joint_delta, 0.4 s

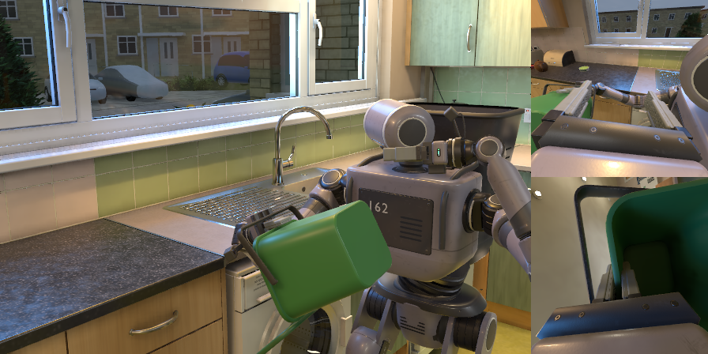R joints 51 11 -26 81 -63 39 37, 584 -12 220, 32 87 38, -7 42 -91, 14. L joints 75 41 -15 132 -81 65 11, 304 83 343, 30 -95 -10, -94 -27 -20, 94. Torso joints 300. Camera 1486 739 586, -73 -65 -21, -66 75 -1

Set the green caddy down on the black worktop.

R660544434377462606533486
